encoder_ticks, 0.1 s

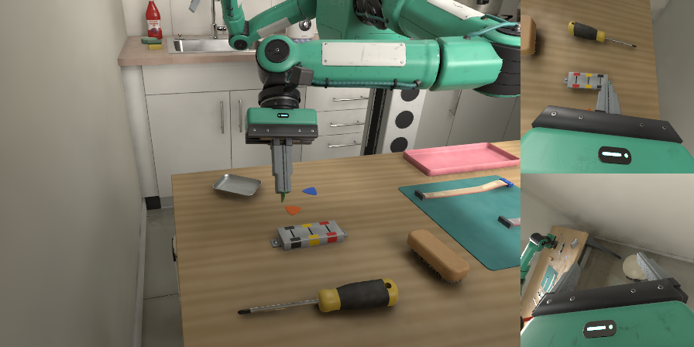R joints 59 28 -30 123 -106 88 42, 534 -51 307, 36 71 -61, 60 -67 -44, 110. L joints -28 79 24 108 -140 95 102, 434 713 84, 5 64 -77, 100 -2 5, 0. Torso joints 565. Camera 546 1201 374, -13 -87 -47, -99 15 1
2714,2367,1706,3444,842,3051,2525,110,1734,2950,2319,3274,459,3123,3207,0,565

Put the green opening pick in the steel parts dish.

2713,2367,1705,3444,841,3050,2525,110,1733,2932,2332,3338,444,3094,3181,0,565
